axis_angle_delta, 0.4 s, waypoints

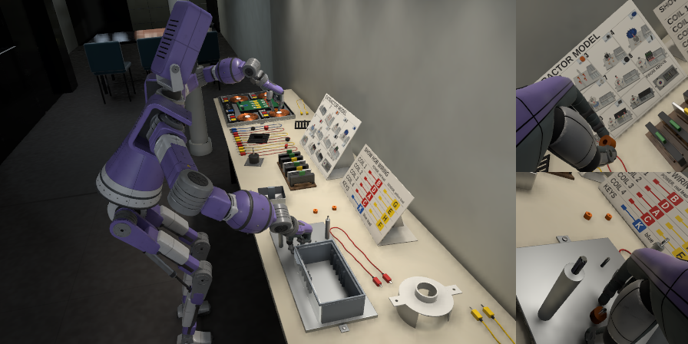R 452 -374 27, 0 3 -100, 83 56 2, 19, tips 15 23 124, 15 70 125, 7 44 66, -10 40 61. L 540 323 272, 0 0 -100, -99 15 0, 4, tips 16 -33 124, 17 -59 126, 6 -45 63, -10 -43 56. Base. Camera 198 -1318 883, 12 86 -49, 98 -17 -6

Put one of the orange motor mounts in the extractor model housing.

right position: 0.2 0.3 2.1; rotation: -0.97 -0.25 -0.05 0.5; gripper: 2.2; thumb: 0.0 -0.3 0.0; index: 0.0 0.1 0.0; middle: 0.0 -0.1 0.7; ring: 0.0 0.0 0.4
left position: 0.0 0.0 0.0; rotation: 0.84 0.54 0.00 0.4; gripper: 0.0; thumb: 0.2 -1.7 -0.6; index: 0.2 1.7 -0.6; middle: 0.0 0.0 0.0; ring: 0.0 0.1 0.1
base: 0.0 0.0 0.0
